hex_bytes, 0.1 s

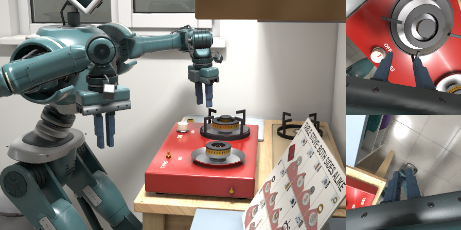R -155 365 1129, 1 100 0, -87 1 -49, 12. L 101 416 1707, 5 100 3, 56 0 -83, 40. Base. Camera 602, 0 26 97, 100 1 0

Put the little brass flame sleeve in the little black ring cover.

800800800800800800E448A36C47FB8017EF800A28800800800
